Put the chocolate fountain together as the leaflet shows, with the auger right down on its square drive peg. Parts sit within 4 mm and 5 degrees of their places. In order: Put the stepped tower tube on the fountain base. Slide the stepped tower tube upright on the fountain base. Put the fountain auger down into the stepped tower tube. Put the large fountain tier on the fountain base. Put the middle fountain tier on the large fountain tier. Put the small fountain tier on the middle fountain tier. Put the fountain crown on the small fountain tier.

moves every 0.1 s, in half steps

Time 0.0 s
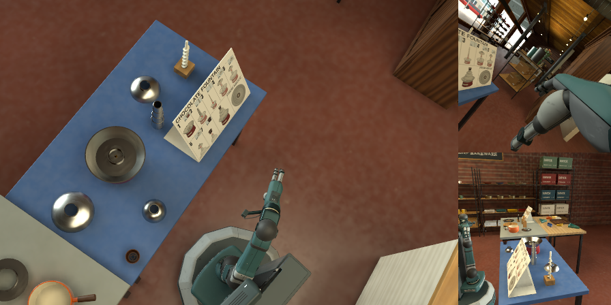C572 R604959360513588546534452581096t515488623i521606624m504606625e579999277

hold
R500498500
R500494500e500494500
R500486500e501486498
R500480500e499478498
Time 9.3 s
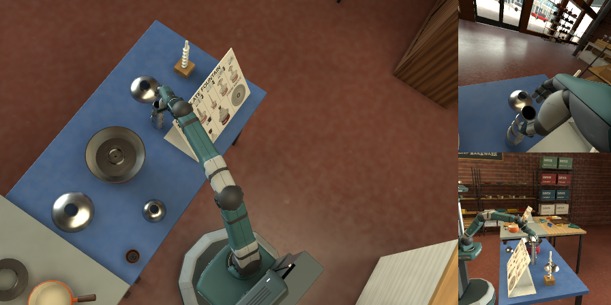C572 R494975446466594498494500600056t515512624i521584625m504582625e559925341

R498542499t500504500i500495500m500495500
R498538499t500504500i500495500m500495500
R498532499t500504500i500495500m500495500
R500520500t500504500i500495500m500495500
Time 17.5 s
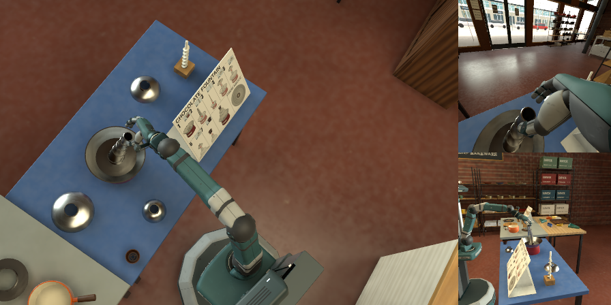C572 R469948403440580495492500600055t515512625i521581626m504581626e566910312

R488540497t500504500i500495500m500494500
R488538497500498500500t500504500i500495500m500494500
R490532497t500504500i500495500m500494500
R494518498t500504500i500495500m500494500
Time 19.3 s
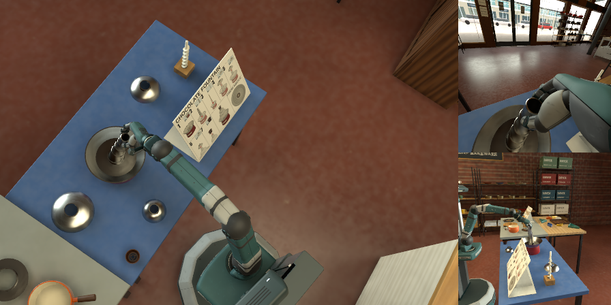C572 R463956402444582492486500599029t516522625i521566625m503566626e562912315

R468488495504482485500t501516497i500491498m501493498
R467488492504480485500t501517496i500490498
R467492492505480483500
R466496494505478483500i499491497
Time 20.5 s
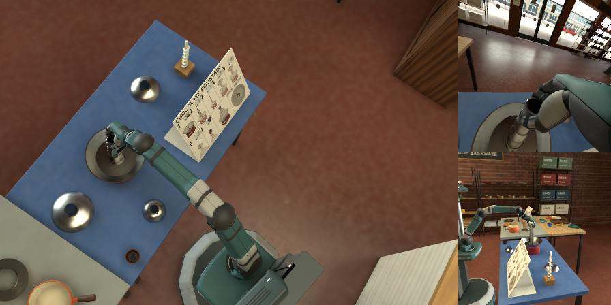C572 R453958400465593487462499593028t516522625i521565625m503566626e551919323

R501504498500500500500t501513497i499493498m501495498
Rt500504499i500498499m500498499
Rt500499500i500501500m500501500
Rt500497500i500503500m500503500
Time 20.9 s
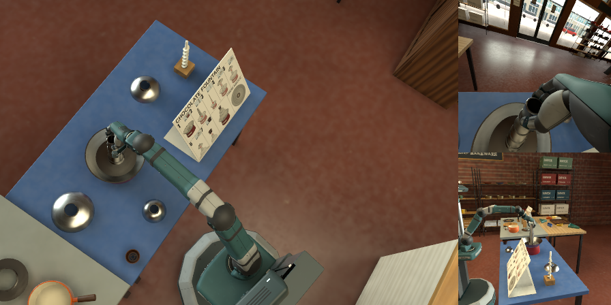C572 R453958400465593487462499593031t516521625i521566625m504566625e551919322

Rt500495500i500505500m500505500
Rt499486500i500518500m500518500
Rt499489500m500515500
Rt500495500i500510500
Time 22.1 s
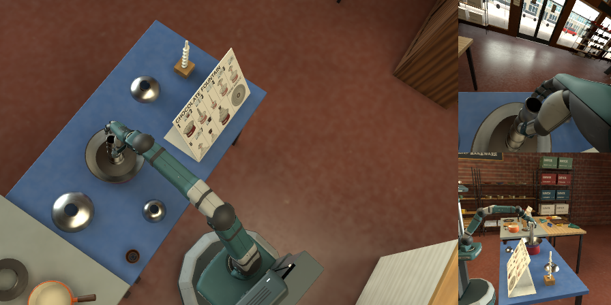C572 R452958400465593487462499593059t515510625i521584625m504584625e551919323

R500474500e500470500
R501460498e501458498
R500450500e500458500
R500448500e500458500
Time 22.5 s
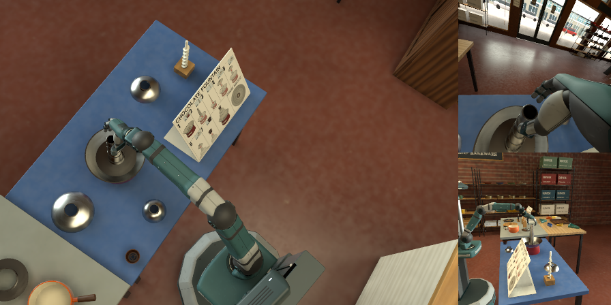C572 R452950400465593487462499593059t515510625i521584625m504584625e551911323

R500452500e500458500
R500456500e500458500
R500460500e500458500
R500460500e500458500
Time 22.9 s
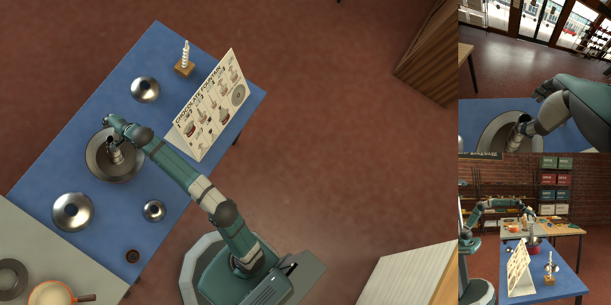C572 R452940400465593486462499593059t515510625i521584625m504584625e551902323

R500458500e500458500
R500458500e500458500
R500460500e500458500
R500462500e500458500
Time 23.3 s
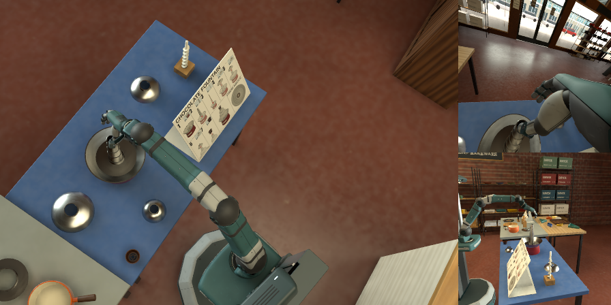C572 R452930400465593486462499593059t515510625i521584625m504584625e551893323

R500468500e502458499
R500480500e502468499
hold
hold
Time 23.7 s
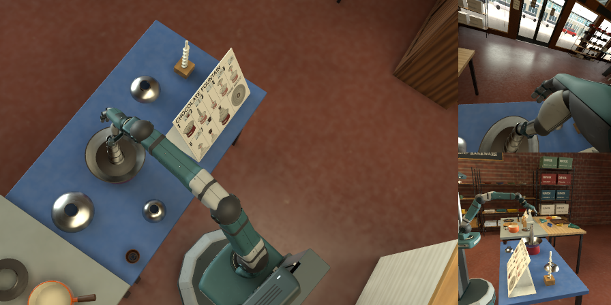C572 R452926400465593486462499593059t515510625i521584625m504584625e551886322

hold
hold
hold
Rm501499500
Rt500496500i499505501m501490497
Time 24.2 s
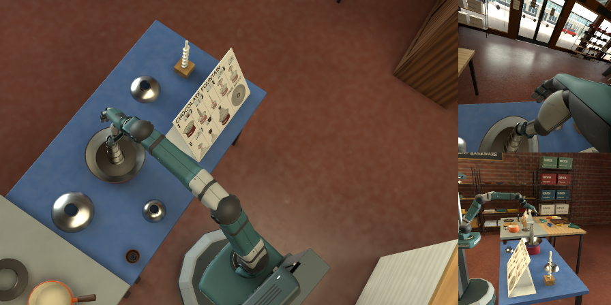C572 R452926400465593487462499593059t515510625i521584625m504583625e551886322

Rt500489501i497513501m501471483
Rt500482499i495517499m501464464
Rt500483498i495516497m501473459
Rt500489498m501488471
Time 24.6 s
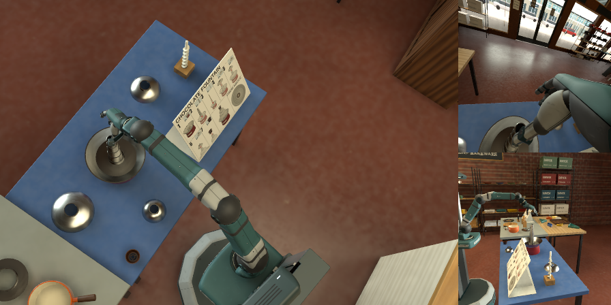C572 R452926400465593487462499593068t515491624i516603624m505545585e551886322

Rm501497484
hold
hold
hold
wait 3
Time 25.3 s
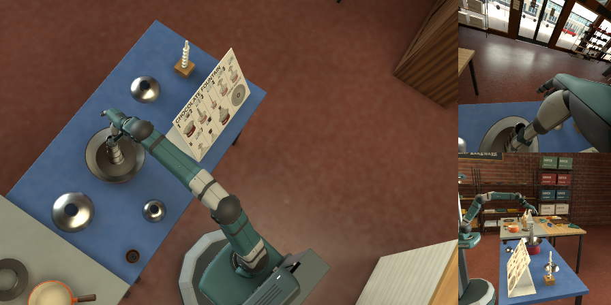C572 R452926400465593487462499593071t515488623i515606623m506543575e551886322

B502500495
B505500486
B509500475
R501500502 B512500465
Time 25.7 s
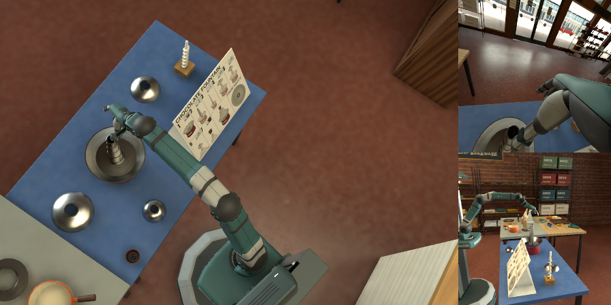C572 R455926404465593488465499594071t515488623i515606623m506543575e551886326

R501500502 B516499455
R501500502 B519499446
B521499440
B523499434
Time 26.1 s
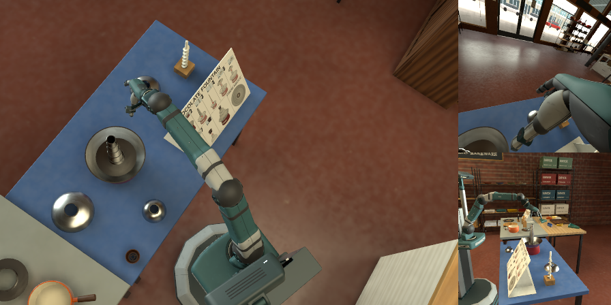C572 R472926433463593494481499598071t515488623i515606623m506543575e553886338

R502498501 B526498427
B527498423
B528498422
B528498422
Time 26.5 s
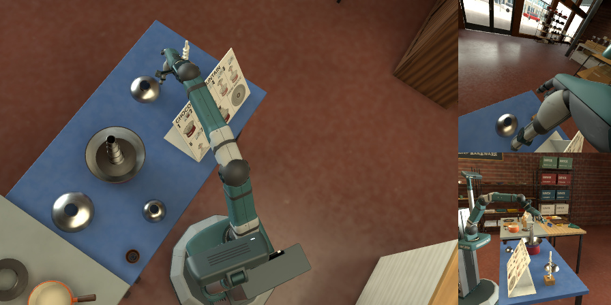C572 R502926466463593502504499600071t515488623i515606623m506543575e559886355

B528498422
B527498424
B526498427
B524498433
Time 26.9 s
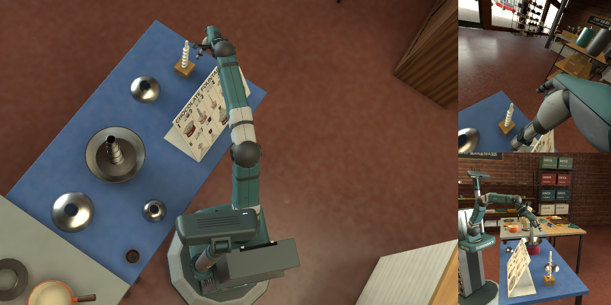C572 R539926492464593511527499596071t515488623i515606623m506543575e569886371

B522498439
B519499447
R501500498 B516499456
B512499465
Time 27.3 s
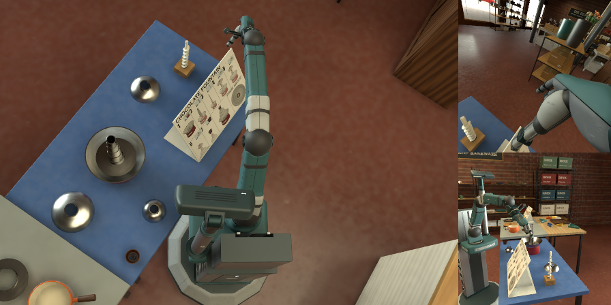C572 R569926505467593516543499590071t515488623i515606623m506543575e578886380

B509499474
R498498499 B505499484
R496498499
hold
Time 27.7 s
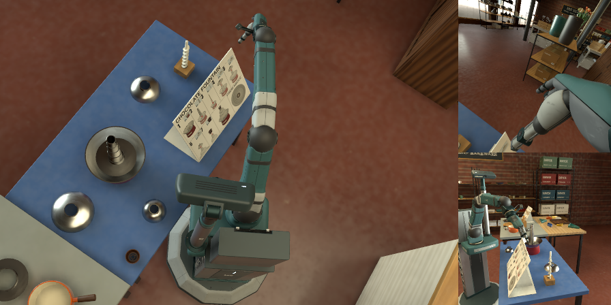C572 R578926507467593518547499588071t515488623i515606623m506543575e582886382

hold
hold
hold
hold
B500500500
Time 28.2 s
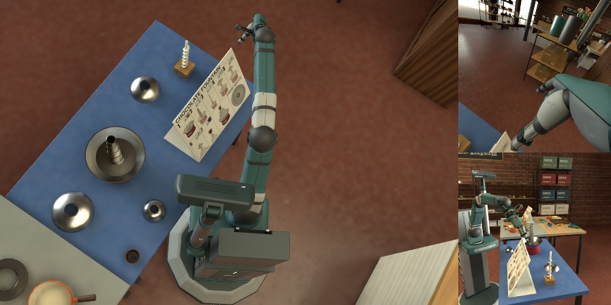C572 R578926507467593518547499588071t515488623i515606623m506543575e582886382

hold
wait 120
R480512503500496500500t500510501i500483502
R457526506500494500500t500511501i500482502
R435540508499490502500t500514501i500485501
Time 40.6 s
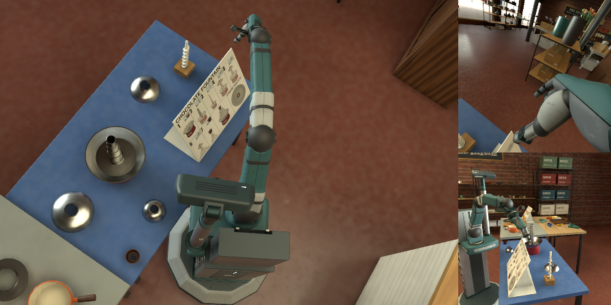C572 R572929508467593517544499590054t515498624i515590625m506543575e580887383

R424548509499488502500t500512500i500488500
R418550511500488500500t500512500i500488500
R414550510499488502500t500512500i500488500
R414550510499488502500t500511500i500494500
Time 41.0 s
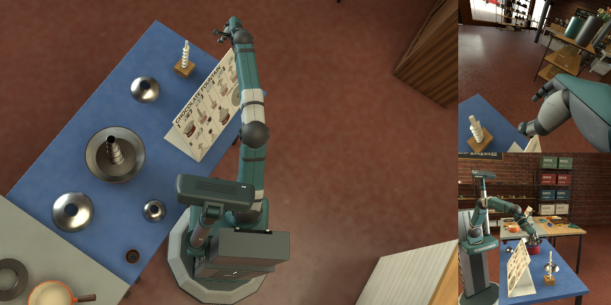C572 R554941510464593513536500593032t515512625i515576626m506543575e576889386

R416550511502488501500t500510500i500495500
R416550511502488501500t500498500i500498500
R414550510499488502500t500502499i500493499m500500498
R414548510499488502500t500503500i500498500m500500499
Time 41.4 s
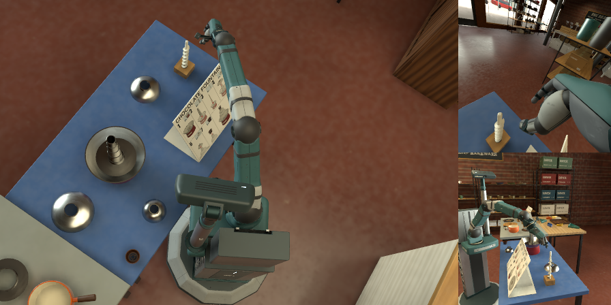C572 R536952513463592510527501596025t515517624i515571625m506543574e569894392

R416548509502488501500
R431538507502490501500t500501500
R449530504499494502500t500505499i500494499m500501500
R472514502t500501500i500499500m500501501
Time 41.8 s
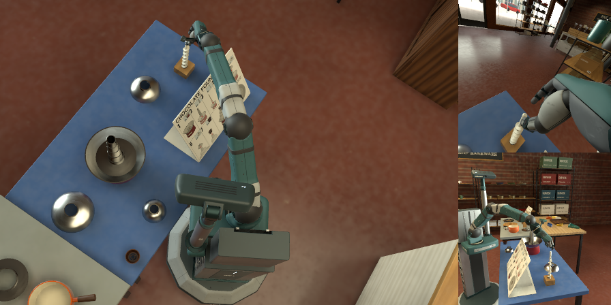C572 R523959514462592507521501598019t515522624i515569625m506543574e564899396

R489504501502498501500t500505499i500496499m500501500
Rt500500501i500503500m500500501
R500500500500500500500
hold
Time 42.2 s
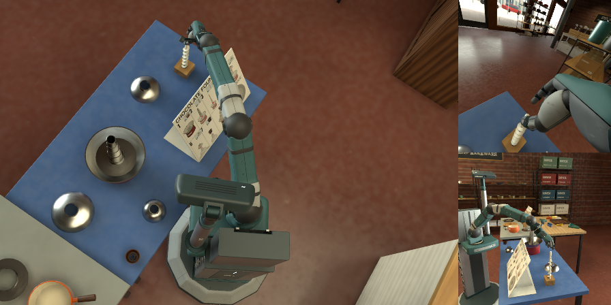C572 R522959514462592508520500598020t515522625i516571625m506544575e563900397

hold
R501520498t500507499i500497500
R501544498
R502554501
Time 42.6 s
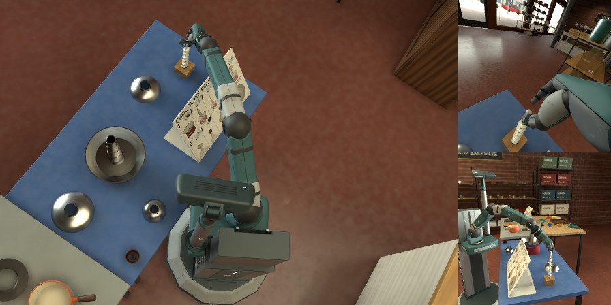C572 R522965514462592508520500598013t515528624i516569625m506544575e563900397

R502548501t500504500i500497500
R502528501i500497500
Rt500503500i500497500
R501500498t500503500i500497500
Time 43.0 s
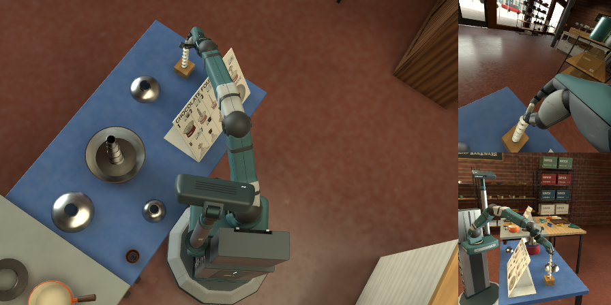C572 R522971514462592508520500598009t515531624i516566625m506544575e563902399

Rt500503500i500497500
Rt500503500i500497500
Rt500503500i500496500
Rt500503500
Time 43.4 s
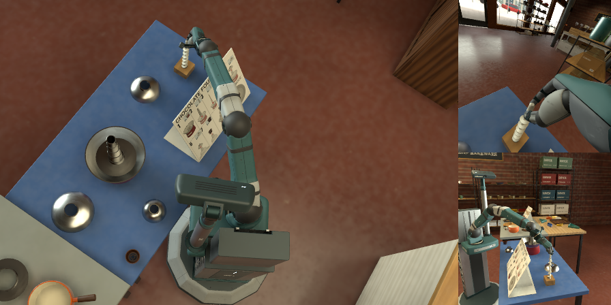C572 R522971514462592508520500598003t516535624i516562625m506544575e563902398

Rt500503500i500496500
Rt499504500i500496500
Rt500501500i500499500
Rt500505498i500496498m500500498
Rt501507497i501493497m500500497
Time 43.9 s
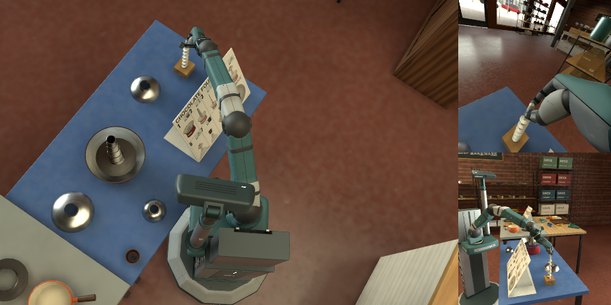C572 R522970514462592508520500598001t515536624i516560625m506544574e563902398

Rm500500497
R500498500t500507498i501493498m500500497
R500494500m500500497
R500488500m500500497
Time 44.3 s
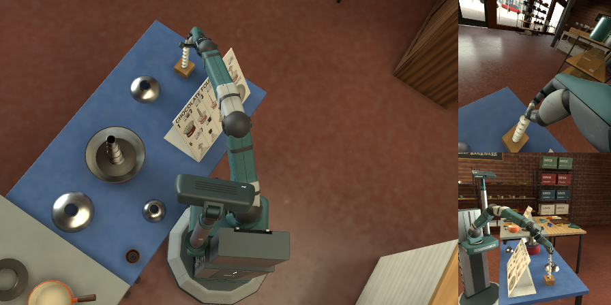C572 R522970514462592508520500598000t515537624i516559625m506544570e563902398

R501480498t501507498m500500497
R497468495
R495456490502498501500m500500497
R489446480504496499500
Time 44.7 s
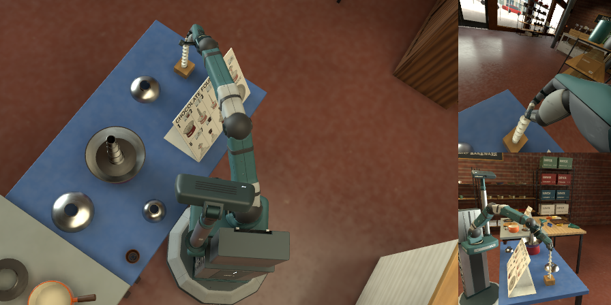C572 R521962512462592509519499598000t515537624i516559625m507544567e563899396

R485436473504494499500m500500497
R478428462504492499500
R472426454506492500500m500501497
R467428442508490500500
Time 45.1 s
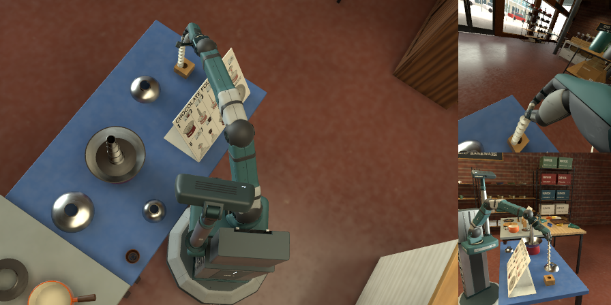C572 R516947504461592511514494599000t515537624i516559625m507545563e564892388

R461428434508488500500
R459432428509486498500
R455438424509484498500
R453440424508484500500
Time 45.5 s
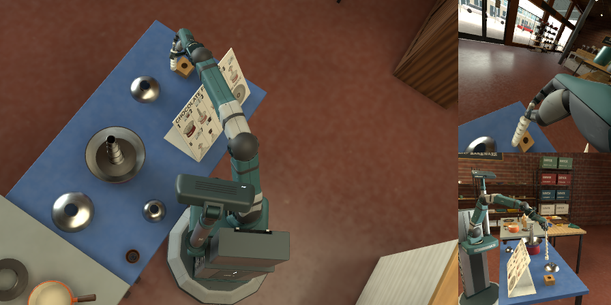C572 R508932488460591513503487599000t515537624i516559625m507545563e565883373

R452442421508484500500
R450442421508484500500
R450442421506484500500
R450444421506482500500
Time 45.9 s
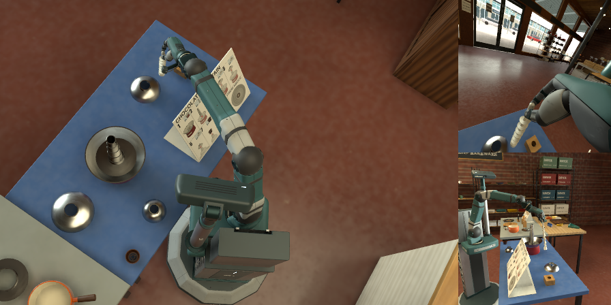C572 R498920472459590514491481598000t515537624i516559625m507545563e568878361

R451446419506482500500
R451446417506482502500
R452448415504482501500
R452452413504482501500
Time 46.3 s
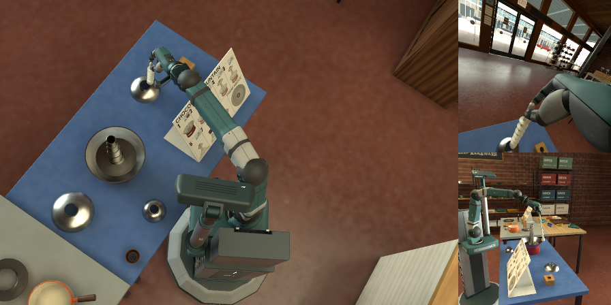C572 R488909454457589513478476595000t516537624i516559625m507545563e571875350

R453454411504482501500
R454456409504480501500
R454458409504480501500
R452460409501480502500
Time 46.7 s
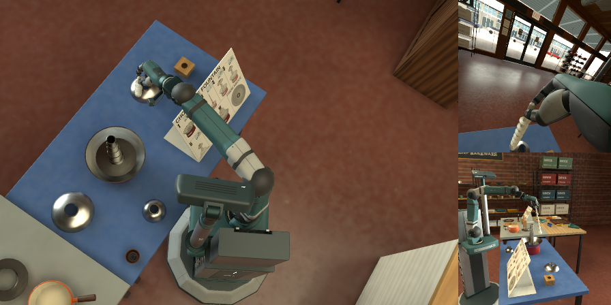C572 R478899435454589509465473589000t516537624i516559625m507545563e575874343

R452462407501480502500
R455464406504478501500
R455464406504478501500
R456468408501478502500
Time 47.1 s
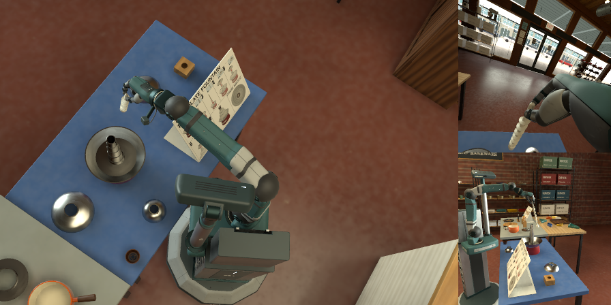C572 R469891415453588504451470582000t516537624i516559625m507545563e579873338

R457474410501480502500
R461478418501480502500
R464484429501482502500
R471492444501486502500
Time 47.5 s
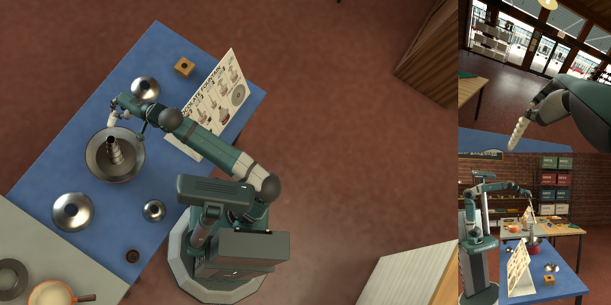C572 R462887399451587499441468574000t516537624i516559625m507545563e581873337

R479500456499490502500
R486504469500492500500
R491506481
R495506488
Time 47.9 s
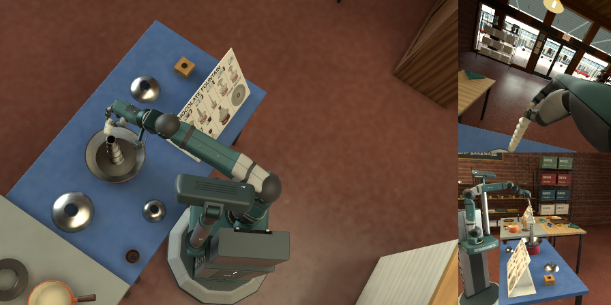C572 R459888394451587497438468571000t516537624i516560625m507545563e581873337

R498504493499498502500
R499502498
R500502500
hold
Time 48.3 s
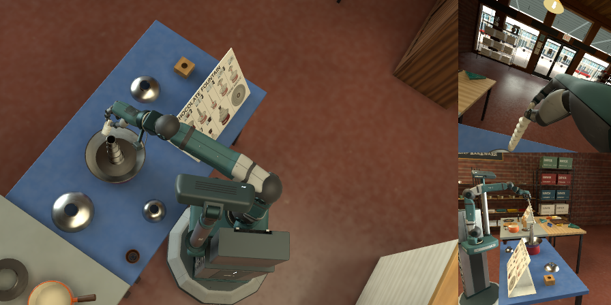C572 R459889393451587497438467571000t516537624i516559625m507545563e581873337

R502500501500500500500
hold
hold
hold
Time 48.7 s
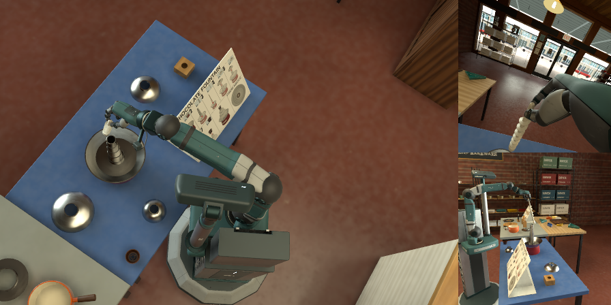C572 R459889393451587497438467571000t516537624i516559625m507545563e581873337

hold
R503502497
R504504495
R504504493
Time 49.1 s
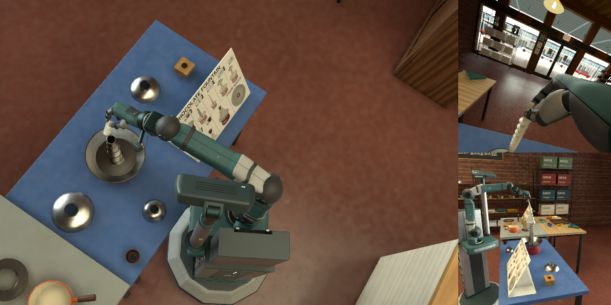C572 R459890392451587497438467571000t516537624i516560625m507545563e582873336

R506506493
R507508492500498500500
R510506488
R512506487
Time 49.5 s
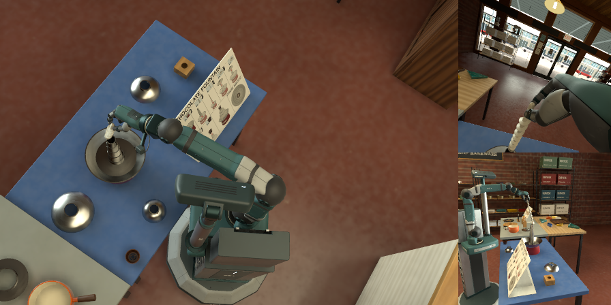C572 R461891390451587496437467571000t516537624i516560625m507545563e584874335

R512506487500498500500
R510506486
R510504488
R512504489
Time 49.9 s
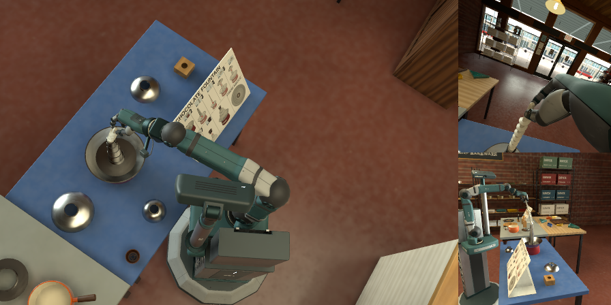C572 R463893388451587496436467570000t516537624i516560625m507545563e587874334

R509504490500498500500
R507502492
R506502495
R503500497
